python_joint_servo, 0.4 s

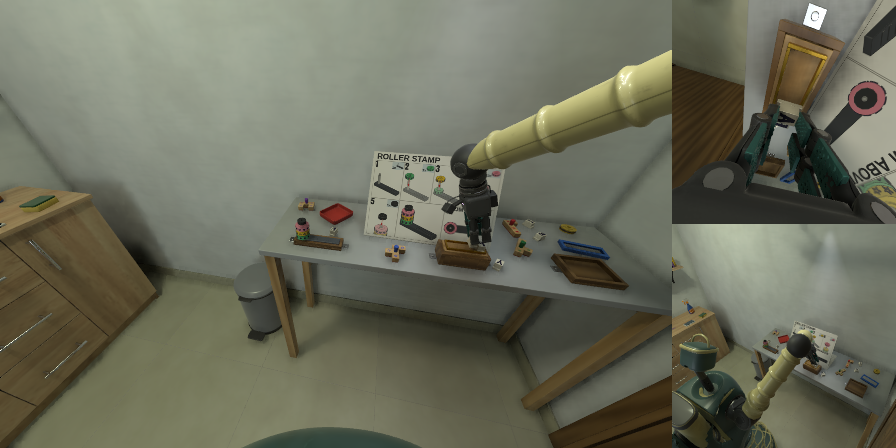R joints 151 26 14 109 -59 -67 -45, 683 -380 908, -6 -39 -92, 99 -14 0, 24. Torso joints 452. Camera 138 5 1317, 81 5 -58, 6 -100 0
arm.servo_j([2.634, 0.453, 0.238, 1.904, -1.033, -1.166, -0.793])
arm.gripper.move(0.024)
torso.move(0.452)

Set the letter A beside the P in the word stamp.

arm.servo_j([2.628, 0.453, 0.229, 1.911, -1.037, -1.153, -0.780])
arm.gripper.move(0.016)
